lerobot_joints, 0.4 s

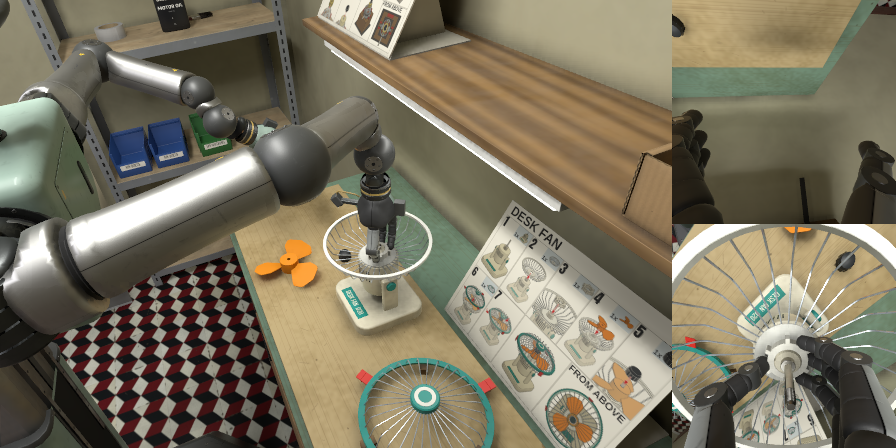R joints 99 -1 -114 60 -72 21 100, 621 -2 189, 0 1 -100, 62 78 1, 39, tips 0 -25 143, 23 23 146, 0 32 147, -23 19 145. L joints 111 80 -124 129 -40 -44 28, 573 376 255, 76 11 -64, -3 99 13, 126, tips 0 92 134, 23 -91 135, 0 -90 136, -23 -90 136. Torso joints 803. Base. Camera 310 -695 850, 24 75 -61, 92 -37 -10
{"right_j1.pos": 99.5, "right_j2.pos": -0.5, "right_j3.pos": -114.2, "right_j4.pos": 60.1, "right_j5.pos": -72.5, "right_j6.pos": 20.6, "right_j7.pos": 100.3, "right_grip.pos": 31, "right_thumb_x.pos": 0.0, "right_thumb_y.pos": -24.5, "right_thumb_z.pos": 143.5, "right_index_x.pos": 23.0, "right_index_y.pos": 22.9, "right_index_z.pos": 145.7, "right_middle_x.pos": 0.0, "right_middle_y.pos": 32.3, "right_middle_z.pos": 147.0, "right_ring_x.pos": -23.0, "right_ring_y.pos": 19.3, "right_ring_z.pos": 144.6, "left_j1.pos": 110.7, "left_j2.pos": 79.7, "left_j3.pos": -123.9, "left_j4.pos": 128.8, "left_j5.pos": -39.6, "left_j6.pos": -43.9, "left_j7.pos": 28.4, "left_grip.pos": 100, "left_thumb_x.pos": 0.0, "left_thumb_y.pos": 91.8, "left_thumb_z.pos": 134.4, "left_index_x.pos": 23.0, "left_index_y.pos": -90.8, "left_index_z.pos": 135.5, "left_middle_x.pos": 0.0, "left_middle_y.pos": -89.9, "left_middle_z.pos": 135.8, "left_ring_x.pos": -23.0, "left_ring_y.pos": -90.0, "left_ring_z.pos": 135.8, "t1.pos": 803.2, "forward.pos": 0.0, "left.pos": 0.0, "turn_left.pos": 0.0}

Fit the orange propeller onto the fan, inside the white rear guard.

{"right_j1.pos": 99.3, "right_j2.pos": -0.6, "right_j3.pos": -113.7, "right_j4.pos": 59.9, "right_j5.pos": -72.9, "right_j6.pos": 20.3, "right_j7.pos": 105.1, "right_grip.pos": 19, "right_thumb_x.pos": 0.0, "right_thumb_y.pos": -2.6, "right_thumb_z.pos": 135.5, "right_index_x.pos": 23.0, "right_index_y.pos": 13.5, "right_index_z.pos": 143.2, "right_middle_x.pos": 0.0, "right_middle_y.pos": 8.0, "right_middle_z.pos": 140.8, "right_ring_x.pos": -23.0, "right_ring_y.pos": 17.2, "right_ring_z.pos": 144.6, "left_j1.pos": 110.7, "left_j2.pos": 79.8, "left_j3.pos": -124.0, "left_j4.pos": 128.8, "left_j5.pos": -39.4, "left_j6.pos": -43.9, "left_j7.pos": 28.2, "left_grip.pos": 100, "left_thumb_x.pos": 0.0, "left_thumb_y.pos": 92.2, "left_thumb_z.pos": 134.2, "left_index_x.pos": 23.0, "left_index_y.pos": -90.6, "left_index_z.pos": 135.3, "left_middle_x.pos": 0.0, "left_middle_y.pos": -90.2, "left_middle_z.pos": 135.6, "left_ring_x.pos": -23.0, "left_ring_y.pos": -90.9, "left_ring_z.pos": 135.1, "t1.pos": 803.6, "forward.pos": 0.0, "left.pos": 0.1, "turn_left.pos": 0.0}
